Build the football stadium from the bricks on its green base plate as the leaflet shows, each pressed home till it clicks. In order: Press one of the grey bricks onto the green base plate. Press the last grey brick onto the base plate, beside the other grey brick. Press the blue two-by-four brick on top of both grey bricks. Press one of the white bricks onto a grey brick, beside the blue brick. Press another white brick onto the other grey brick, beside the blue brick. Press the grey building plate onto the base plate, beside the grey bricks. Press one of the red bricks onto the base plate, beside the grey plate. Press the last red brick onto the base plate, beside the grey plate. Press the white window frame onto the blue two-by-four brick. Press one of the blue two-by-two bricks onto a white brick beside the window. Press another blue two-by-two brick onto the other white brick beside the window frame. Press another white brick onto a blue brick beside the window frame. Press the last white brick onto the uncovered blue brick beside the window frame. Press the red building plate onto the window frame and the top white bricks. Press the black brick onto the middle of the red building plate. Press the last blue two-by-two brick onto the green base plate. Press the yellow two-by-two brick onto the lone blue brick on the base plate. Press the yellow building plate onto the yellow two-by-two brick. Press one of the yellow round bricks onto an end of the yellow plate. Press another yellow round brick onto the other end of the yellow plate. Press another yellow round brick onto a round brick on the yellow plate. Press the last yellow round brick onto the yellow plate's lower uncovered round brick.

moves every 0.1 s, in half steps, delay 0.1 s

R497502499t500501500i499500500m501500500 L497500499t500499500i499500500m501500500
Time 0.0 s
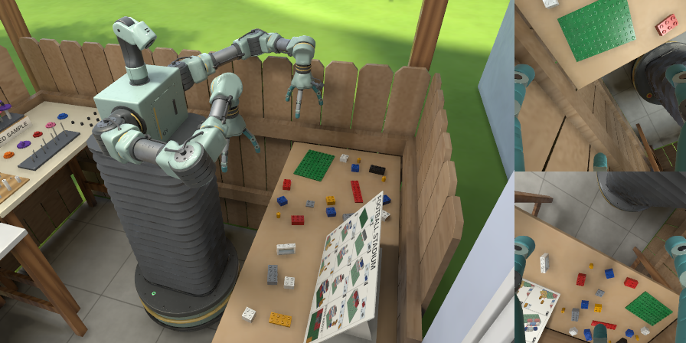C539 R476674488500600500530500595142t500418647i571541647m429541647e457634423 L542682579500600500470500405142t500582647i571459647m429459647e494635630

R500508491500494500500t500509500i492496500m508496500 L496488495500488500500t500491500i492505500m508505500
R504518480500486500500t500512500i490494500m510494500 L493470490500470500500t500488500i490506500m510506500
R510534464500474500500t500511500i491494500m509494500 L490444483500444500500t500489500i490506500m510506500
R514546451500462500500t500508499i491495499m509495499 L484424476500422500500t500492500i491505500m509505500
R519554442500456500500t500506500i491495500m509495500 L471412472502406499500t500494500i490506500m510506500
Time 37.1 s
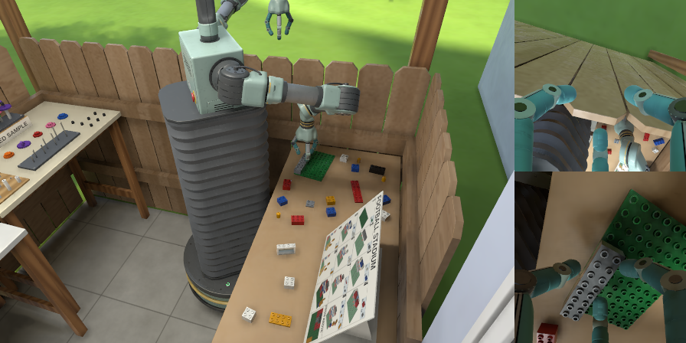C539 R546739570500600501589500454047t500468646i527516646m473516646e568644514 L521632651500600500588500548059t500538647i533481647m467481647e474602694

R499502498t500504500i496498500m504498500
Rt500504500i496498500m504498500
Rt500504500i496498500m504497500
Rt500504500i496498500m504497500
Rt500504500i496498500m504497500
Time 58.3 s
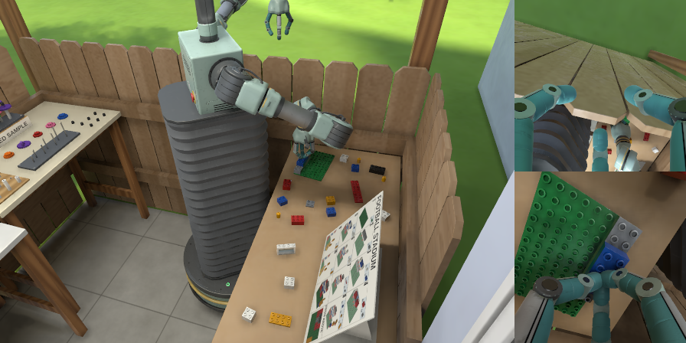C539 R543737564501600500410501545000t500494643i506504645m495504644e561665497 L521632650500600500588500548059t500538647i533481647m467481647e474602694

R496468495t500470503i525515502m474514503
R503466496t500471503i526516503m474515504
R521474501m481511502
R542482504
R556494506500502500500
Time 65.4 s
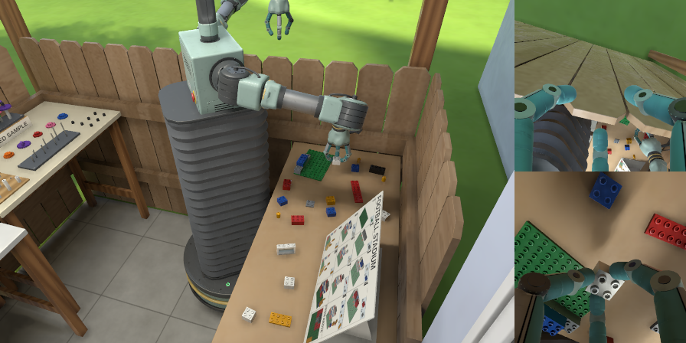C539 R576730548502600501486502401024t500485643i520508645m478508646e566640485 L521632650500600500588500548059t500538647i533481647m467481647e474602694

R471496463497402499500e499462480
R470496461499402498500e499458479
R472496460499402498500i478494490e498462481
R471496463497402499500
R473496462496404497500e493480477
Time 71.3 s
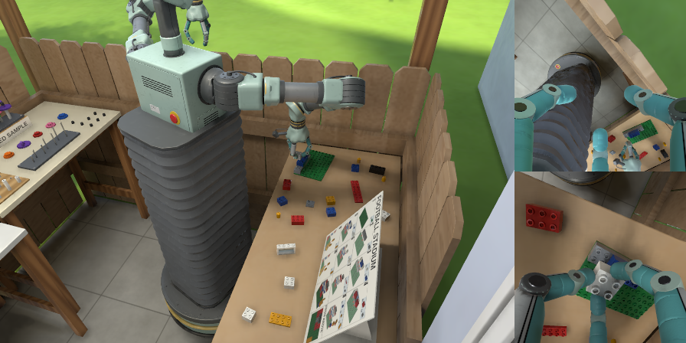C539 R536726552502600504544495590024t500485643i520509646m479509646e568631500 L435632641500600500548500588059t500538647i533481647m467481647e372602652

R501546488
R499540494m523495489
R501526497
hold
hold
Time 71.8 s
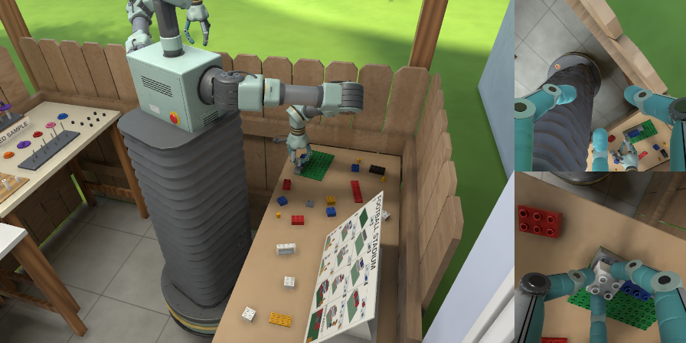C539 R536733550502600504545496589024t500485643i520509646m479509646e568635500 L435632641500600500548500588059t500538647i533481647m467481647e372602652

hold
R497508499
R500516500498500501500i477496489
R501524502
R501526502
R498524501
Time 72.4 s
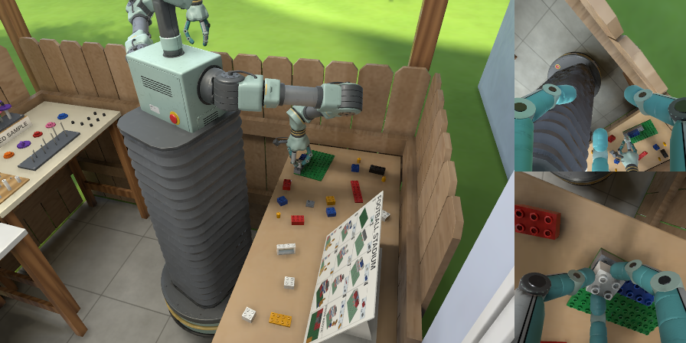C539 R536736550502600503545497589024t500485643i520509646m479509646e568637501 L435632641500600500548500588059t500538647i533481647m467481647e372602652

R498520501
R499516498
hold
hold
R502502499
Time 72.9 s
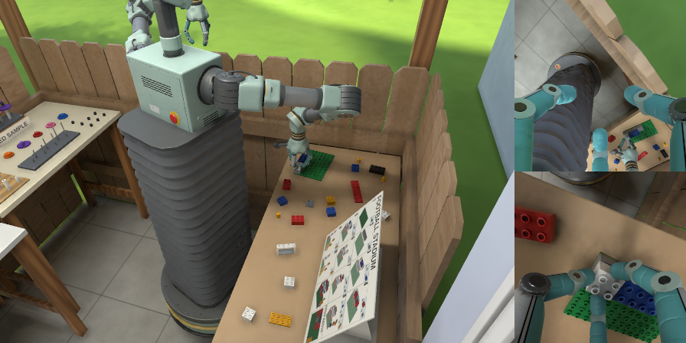C539 R536739551502600503545497589024t500485643i520509646m479509646e567639502 L435632641500600500548500588059t500538647i533481647m467481647e372602652

R503502501
R502502504
hold
R496504502
R495504498
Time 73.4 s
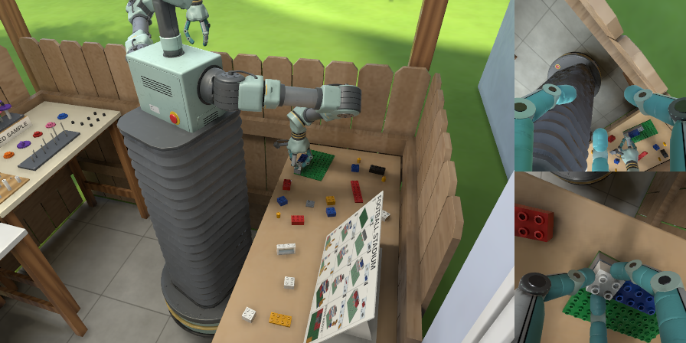C539 R536739551502600503545496589024t500485643i520509646m479509646e567639503 L435632641500600500548500588059t500538647i533481647m467481647e372602652

hold
R496502495
R497502495m523496489
hold
R501504497
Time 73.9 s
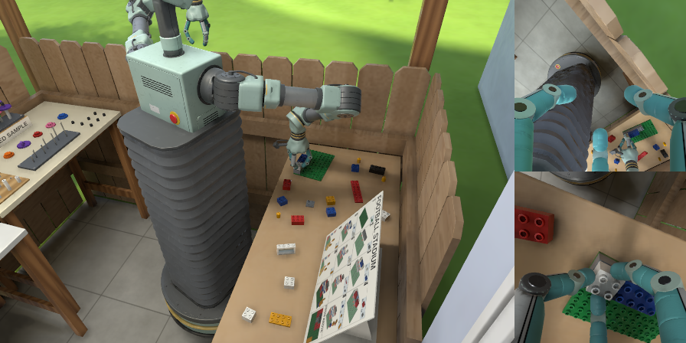C539 R536739551502600503545496589024t500485643i520509646m479509646e567639503 L435632641500600500548500588059t500538647i533481647m467481647e372602652

hold
R502506499t500503499
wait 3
R499508498
R499514498
R499518498
Rm523496490
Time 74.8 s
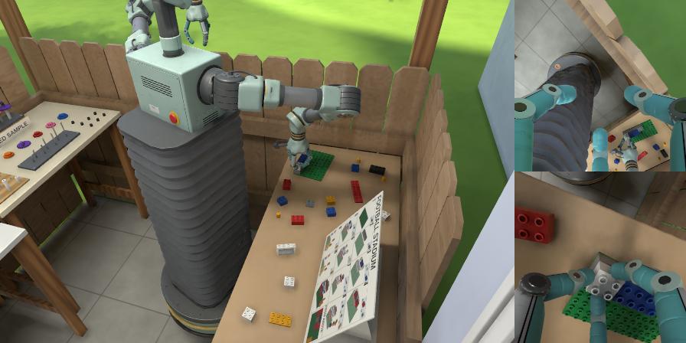C539 R536740551502600503545496589024t500485643i520509645m479509645e567640503 L435632641500600500548500588059t500538647i533481647m467481647e372602652

hold
R501514497
R501516497
hold
R499516498
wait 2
R501504497t500505497i486494494m515494494
R501506497t500502499i495498498m505498498
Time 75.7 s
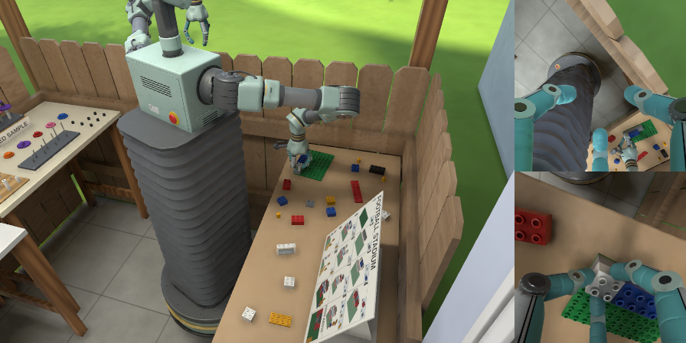C539 R536741551502600504545496589024t500485643i520509644m478509645e567641503 L435632641500600500548500588059t500538647i533481647m467481647e372602652

Rt500499500i500501500m500501500
Rt500498500i501502500m498502500
Rt500497500i502503500m498503500
Rt500496500i502503500m497503500
Rt500484502i511509501m489508501
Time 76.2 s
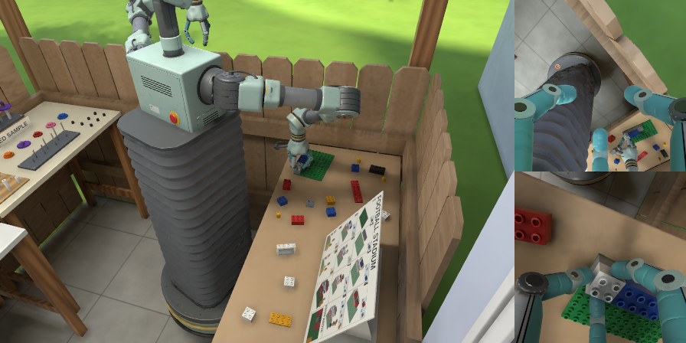C539 R536741551502600503545496589029t500482644i523510645m476510645e567641503 L435632641500600500548500588059t500538647i533481647m467481647e372602652

R497498499t500483502i512509501m491508501
R497476499t500486502i508506501m494506501
R501454497
R512440488501504502500t500497501i500501501
R526446472501510502500m500501501
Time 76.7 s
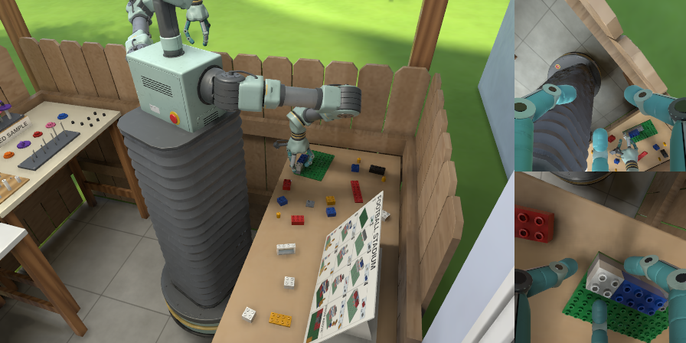C539 R536738551502600503545496589058t500464646i533518646m467518646e567639502 L435632641500600500548500588059t500538647i533481647m467481647e372602652

R555466445501534502500
R584484420499560503500
R604502402499582503500
R611510398499590503500
R610514396499592503500
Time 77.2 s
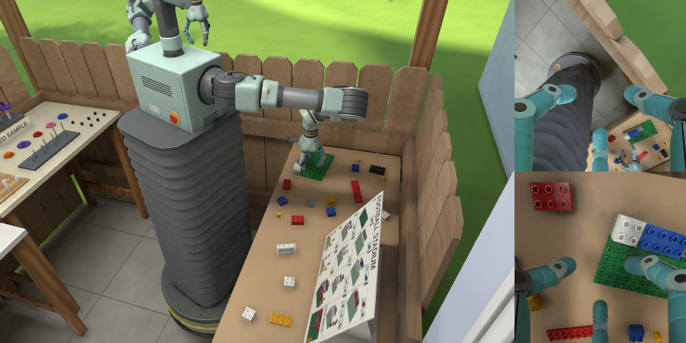C539 R549730539501600503569497572060t500462647i533519647m467519647e567632482 L435632641500600500548500588059t500538647i533481647m467481647e372602652

R609514399499590503500
R609514399499590503500
R606516398498588501500
R608514397498590501500
R608514397498590501500
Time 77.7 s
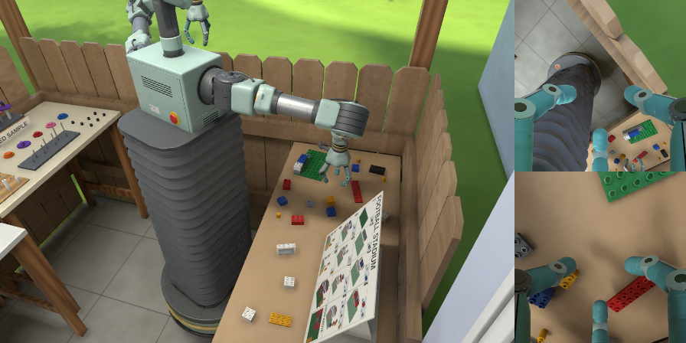C539 R573733517500600502599500512060t500462647i533519647m467519647e561632462 L435632641500600500548500588059t500538647i533481647m467481647e372602652

R609514399498590501500
R609516399498590501500 L497502499
R607516400497588499500e506506513
R604514403497584499500
R584510422497562499500
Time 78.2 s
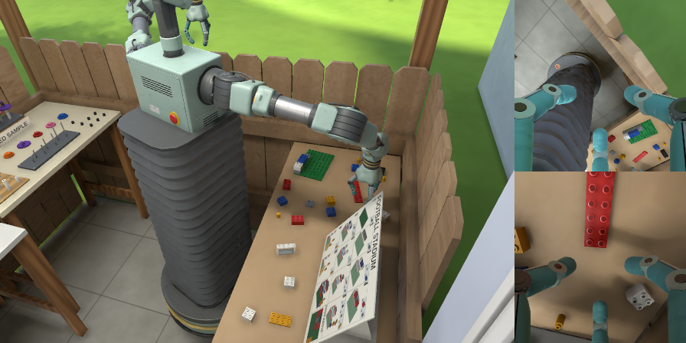C539 R598737495499600501585501447060t500462647i533519647m467519647e559633457 L436632640500600500548500588059t500538647i533481647m467481647e372602652

R557506444499536498500
R528504471499514498500
hold
hold
hold
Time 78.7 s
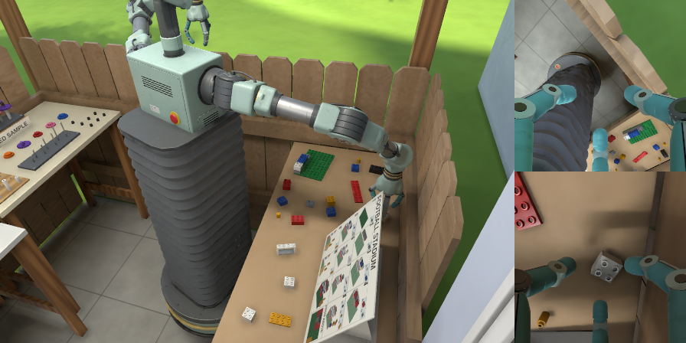C539 R610738484499600500566501425060t500462647i533519647m467519647e560635461 L436632640500600500548500588059t500538647i533481647m467481647e372602652

hold
hold
hold
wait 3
R496518500t500508500i493496500m508495500
R494538501t500512500i489494500m511494500
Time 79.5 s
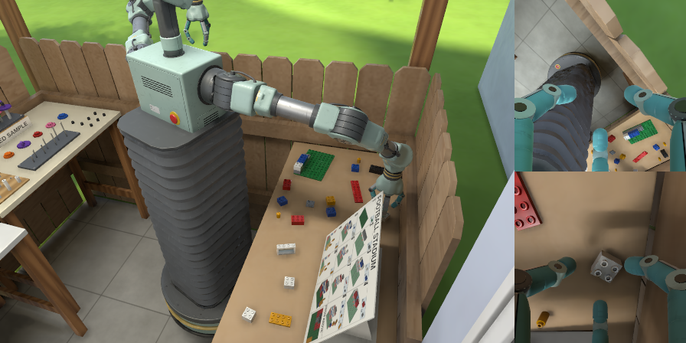C539 R610738484500600500566500425059t500463647i533519647m467519647e560635461 L436632640500600500548500588059t500538647i533481647m467481647e372602652

R495548503t500512500i489494500m511494500
R495540503t500512500i489494500m511494500
R498526501t500503499i496498498m505497498
R497514499t500506498i493496497m508495497
R496512500i492496497m509496496
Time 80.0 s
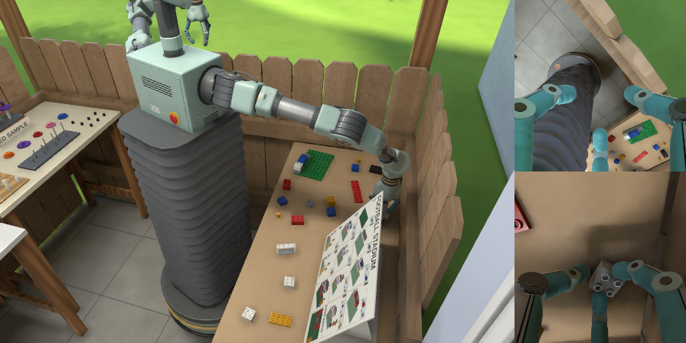C539 R610745484500600500566500425031t500478646i521511646m479511647e561639465 L436632641500600500548500588059t500538647i533481647m467481647e372602652

Rt500505498i491496497m510496496
Ri490496497m510496497
Rt500503499i489496496m511495496
Rt500503499i488496496m512495496
Rt500503499i487495496m513495495
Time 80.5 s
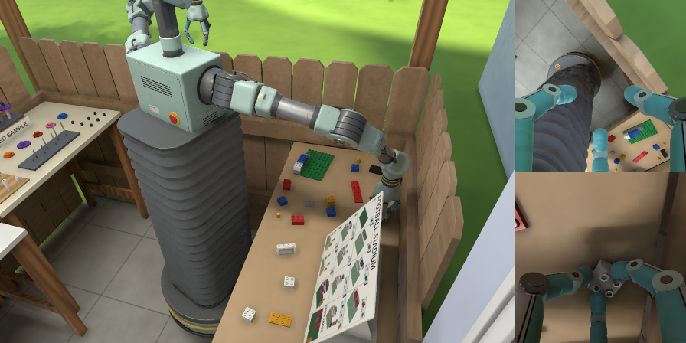C539 R610746483500600499566499425025t500484644i521509645m479509645e561640465 L435632641500600500548500588059t500538647i533481647m467481647e372602652

Rt500503499i486495495m515495494
Rt500503498i485495494m516494493
Rt500503498i484494493
Rt500504498i483494493m518493493
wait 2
R495488503m518494492
R494470505i482494493
R487452515t500501499i484496493m516496493
R478446528502504499500i486498494m514498494
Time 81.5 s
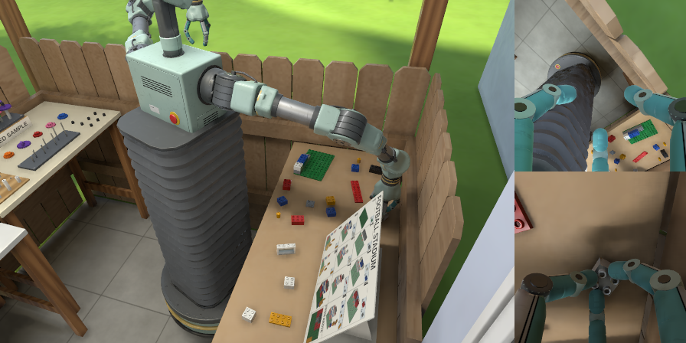C539 R610744484500600500566500425019t500489642i520506645m481505645e561639464 L436632641500600500548500588059t500538647i533481647m467481647e372602652

R454452562500518500500i485497494m515497494
R447466574500526500500t500501500i484497493m516497493
R459482557t500502499i483496492m517496492
R481494525500510500500t500503499i482495492m518496492
R495500504i481495491m519496491
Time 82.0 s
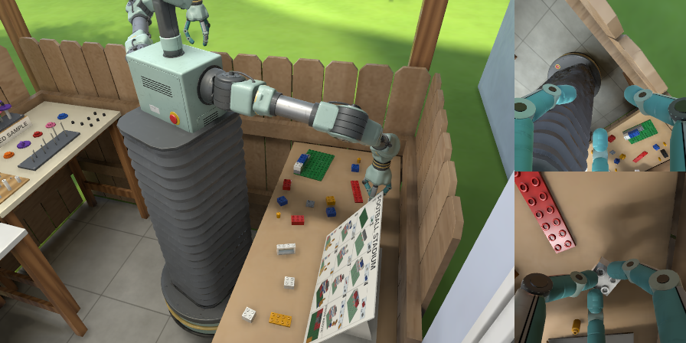C539 R602735495500600500557500418018t500489641i520506645m481504645e560633460 L435632640500600500548500588059t500538647i533481647m467481647e372602652

hold
hold
hold
hold
R497502499
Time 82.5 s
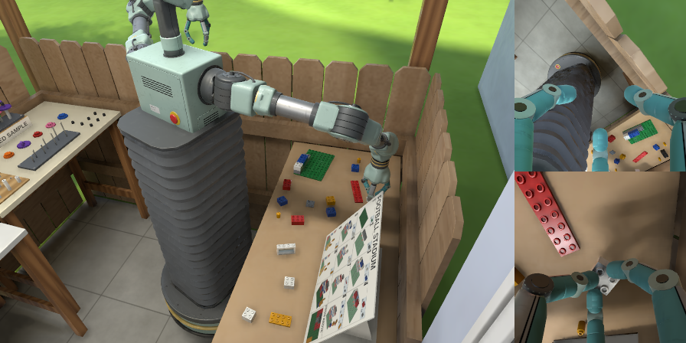C539 R602735495500600500556500417017t500490641i520505645m481504645e560633460 L436632640500600500548500588059t500538647i533481647m467481647e372602652

R500510491
R502518481
R504522476
R503518474
R504512476
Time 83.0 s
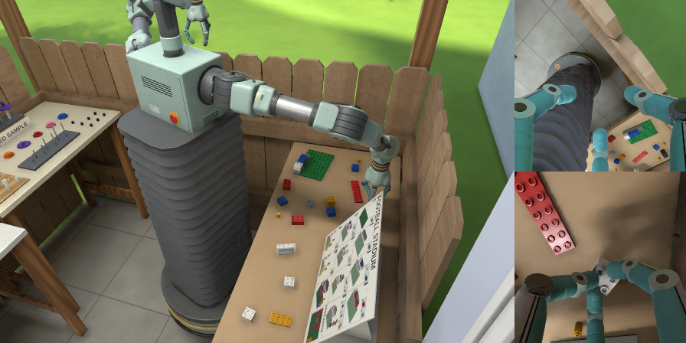C539 R603737493500600500556500417017t500490641i520505645m481504645e560634460 L436632641500600500548500588059t500538647i533481647m467481647e372602652

R503508479
R501512484
R498514492
R499506498
hold
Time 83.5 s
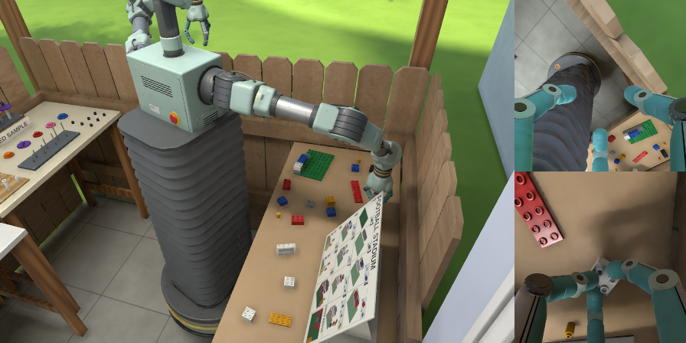C539 R604740489500600500556500417017t500490641i520505645m481504645e560635460 L436632640500600500548500588059t500538647i533481647m467481647e372602652

R497498499
hold
R497502499
hold
R498502501
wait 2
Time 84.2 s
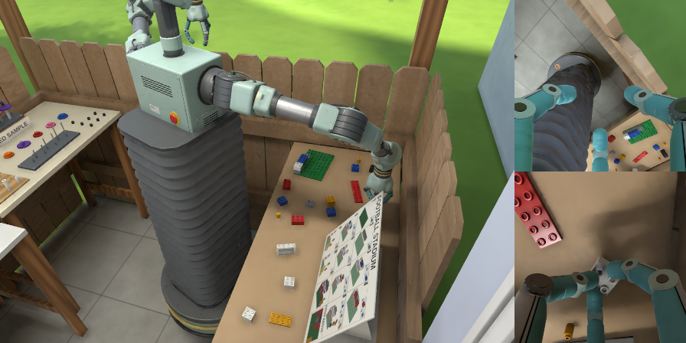C539 R604740489500600500556500417017t500490641i520505645m481504645e560635460 L436632640500600500548500588059t500538647i533481647m467481647e372602652

hold
Ri483494492m518497492
Rt500494502i491499496m510501496
R497500499501500497500t500483504i503506500m497508500
Rt500477505i510511502m490513502
Ri512511502m488511502
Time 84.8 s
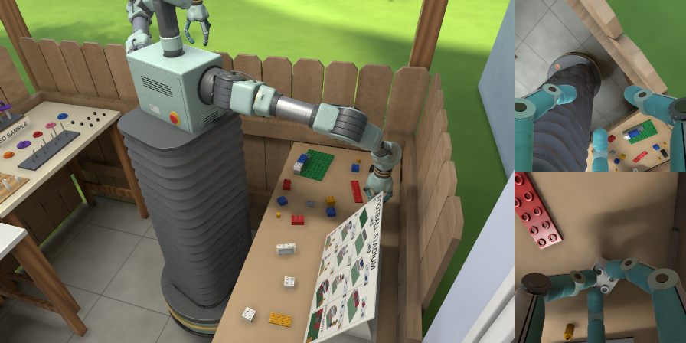C539 R604740489500600500556500417022t500484643i520505644m481506645e560635460 L436632640500600500548500588059t500538647i533481647m467481647e372602652

R497500499500500500500i508509502m491508502
Ri503505501m496503501
Ri500502500m499501500
hold
R497500499500502500500t500496500i503502500m497502500
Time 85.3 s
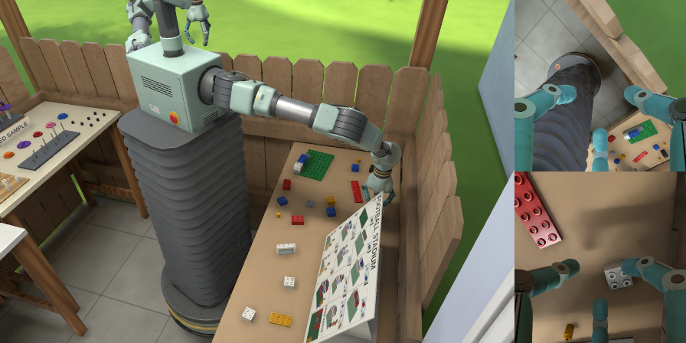C539 R604740489500600500556500417052t500466646i530517647m470517647e560635460 L436632641500600500548500588059t500538647i533481647m467481647e372602652

R499500498500516500500
R503496496500534500500
R508494494500558500500
R512490492500576500500
R515490490500586500500
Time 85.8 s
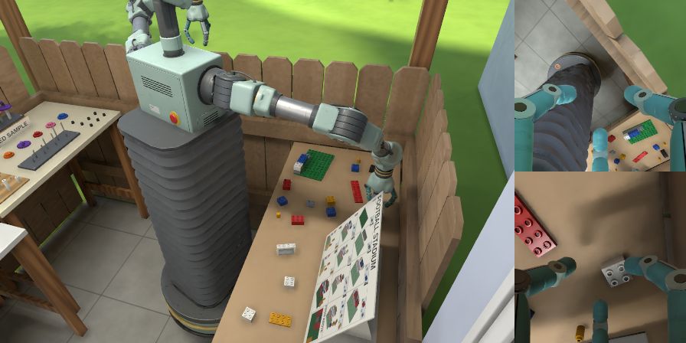C539 R605740488500600500537500407059t500462646i533518647m468519647e560635460 L436632641500600500548500588059t500538647i533481647m467481647e372602652

R515490490500586500500
R511490490500568500500
R508492494500546500500
R505494496500524500500
hold
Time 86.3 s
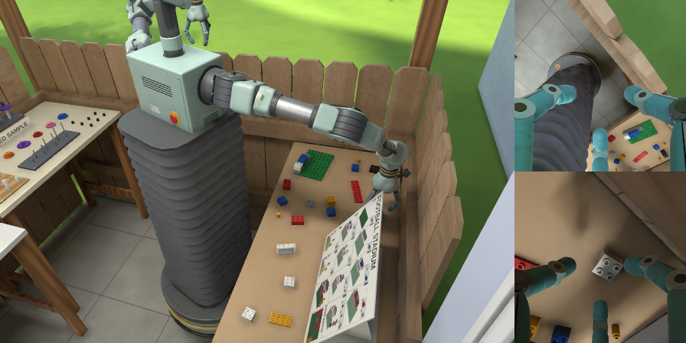C539 R608737486500600500485500401059t500462646i533519647m468519647e560635460 L436632640500600500548500588059t500538647i533481647m467481647e372602652

hold
hold
R497522499t500508500i493496500m508495500
R497544499t500512500i489494500m511494500
R497554499t500512500i489494500m511494500
R497546499t500512500i489494500m510494500
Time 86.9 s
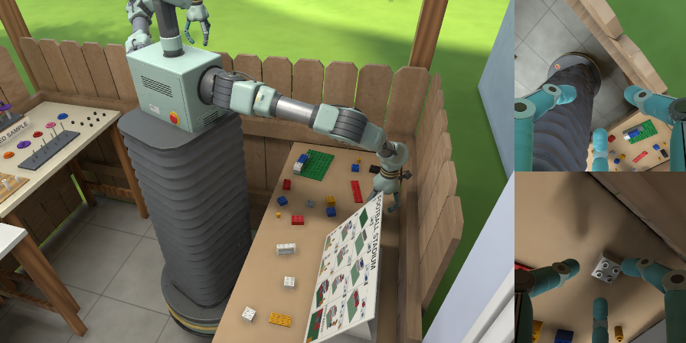C539 R608740486500600500483500401047t500469646i528516647m473516647e560636462 L436632640500600500548500588059t500538647i533481647m467481647e372602652

R497528499t500503499i496498498m504497498
R497516499t500505498i493496497m508495497
Rt500503498i491496496m509496496
Rt500504499i490496497m510496497
R498506501500498500500t500503499i489496497m511496496
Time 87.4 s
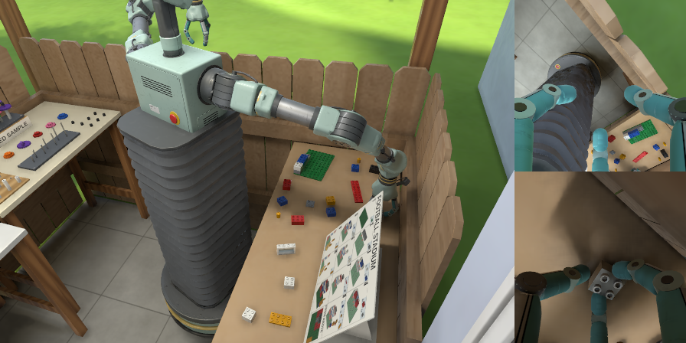C539 R608746486500600500483500401029t500480645i522510646m479510646e561640465 L435632641500600500548500588059t500538647i533481647m467481647e372602652

Rt500503499i488496496m512496496
Rt500503499i487496496m513495495
R497504504t500503499i487495495m514495495
Rt500503498i486495494m515495493
Rt500503498i485495493m517495493
Rt500504498i483495493m517494493
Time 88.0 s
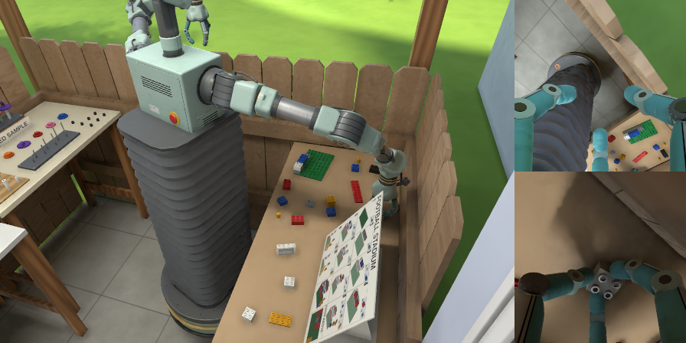C539 R608746486500600499484499401025t500484644i521508645m479508646e561640465 L435632641500600500548500588059t500538647i533481647m467481647e372602652

Rt500505498i482495493m518494493
Rt500506497i481494492m519494491
Rm520493491
Rt500507497i480493491m521493490
hold
Ri479493491
R498500501t500506497
R498486501
R495468504
R487450515i479494490
R474444533500502500500
